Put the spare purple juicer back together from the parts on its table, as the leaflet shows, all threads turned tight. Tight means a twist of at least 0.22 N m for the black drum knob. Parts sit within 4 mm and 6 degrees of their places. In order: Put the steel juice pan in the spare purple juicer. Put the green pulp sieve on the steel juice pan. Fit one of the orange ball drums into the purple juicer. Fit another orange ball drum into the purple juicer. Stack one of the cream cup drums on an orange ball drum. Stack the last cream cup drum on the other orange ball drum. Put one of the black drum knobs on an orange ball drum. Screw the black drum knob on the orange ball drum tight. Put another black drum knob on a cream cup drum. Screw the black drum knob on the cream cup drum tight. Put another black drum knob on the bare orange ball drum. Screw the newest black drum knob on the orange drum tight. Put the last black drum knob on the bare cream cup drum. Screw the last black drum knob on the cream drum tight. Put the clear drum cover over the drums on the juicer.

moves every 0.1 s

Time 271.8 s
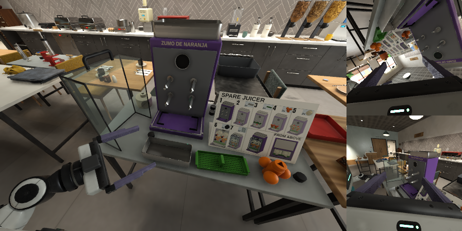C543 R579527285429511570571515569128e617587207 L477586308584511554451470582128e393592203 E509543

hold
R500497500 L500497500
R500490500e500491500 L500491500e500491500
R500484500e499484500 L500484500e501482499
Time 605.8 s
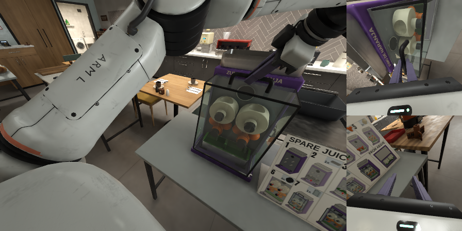C536 R627639233582553521496543410057e552606146 L566536354488577563449549430013e501496302 E540536

L507495507501500500500e512509494
L505498505e509507496
L503499503e506505497
L501503501e502503500
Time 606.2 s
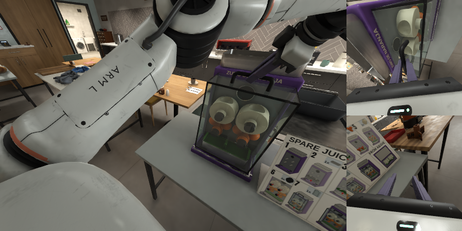C536 R627639233582553521496543410057e552606146 L569537358488576563449550430013e505499301 E540536

L500504499e500501501
L501501497e502501499
L504498495501500500500e504502495
L504497495e504501495
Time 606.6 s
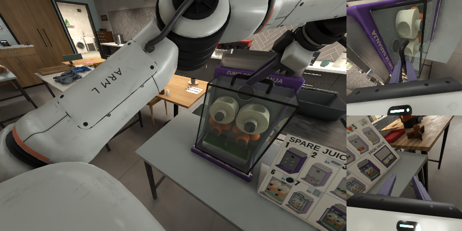C536 R627639233582553521496543410057e552606146 L570539357488576563449550430013e505500300 E540536

Le501500498
L497498500500500499500
L494500502499500498500
L493501503
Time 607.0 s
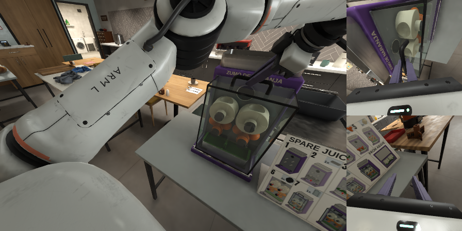C536 R627639233582553521496543410057e552606146 L569540358489577563449550430013e504500302 E540536

L494502502499500499500
hold
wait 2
L500497499500500500500
hold
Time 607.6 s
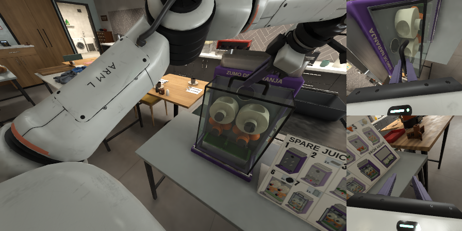C536 R627639233582553521496543410057e552606146 L568541359489577562450550430013e502499304 E540536

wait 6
L500497498500500500530
L500499499
hold
hold
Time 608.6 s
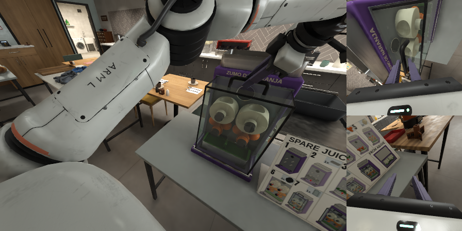C536 R627639233582553521496543410057e552606146 L568540359490577563450550430026e502499305 E540536

hold
hold
L500502500
hold
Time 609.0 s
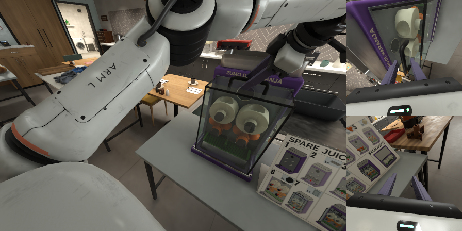C536 R627639233582553521496543410057e552606146 L568541359489577562450550430043e502499305 E540536

hold
L500499499
L501491491
L502481483
L500475476500501500500
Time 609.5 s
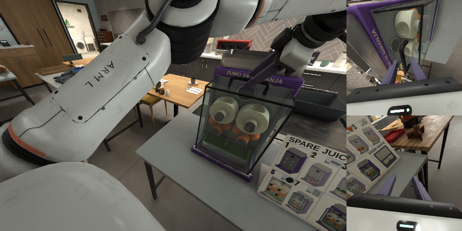C536 R627639233582553521496543410057e552606146 L568538356489577562450550429043e502498302 E540536

L495476474500502500500
L484484475500504500500
L474493477500506500500e461473512
L467498477499508500500e455474513
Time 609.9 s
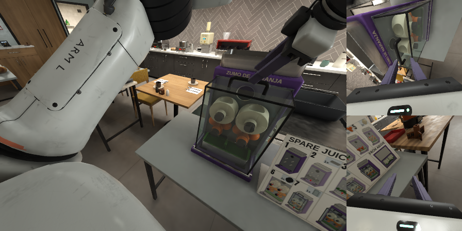C536 R627639233582553521496543410057e552606146 L562529344494577564445551433043e492488303 E540536

L465500475499509501500e454479513
L465501476499509501500e457485512
L468501478499508500500e461489509
L474501482499506500500
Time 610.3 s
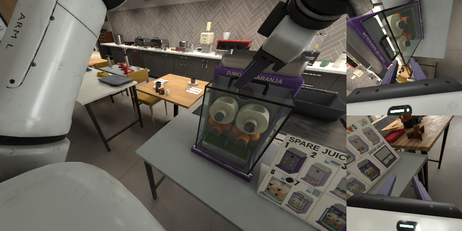C536 R627639233582553521496543410057e552606146 L549529335501577564437550440043e473481308 E540536

L480500486499504501500
L489501492499502501500
L496501497
hold
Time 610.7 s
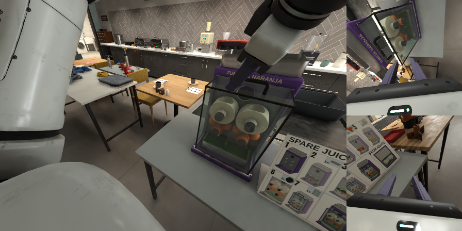C536 R627639233582553521496543410057e552606146 L542529330505577563434550444043e467479309 E540536

hold
hold
hold
hold
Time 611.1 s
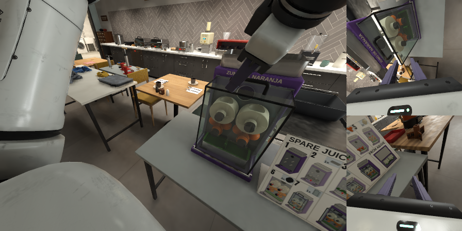C536 R627639233582553521496543410057e552606146 L542529330505577563434550444043e467479309 E540536

hold
hold
hold
hold
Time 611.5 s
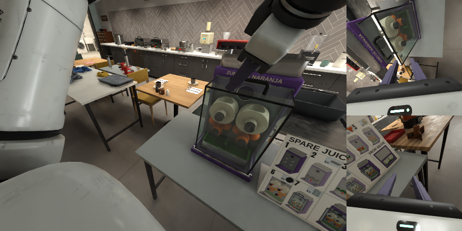C536 R627639233582553521496543410057e552606146 L542529330504578563434550443043e467479309 E540536

done
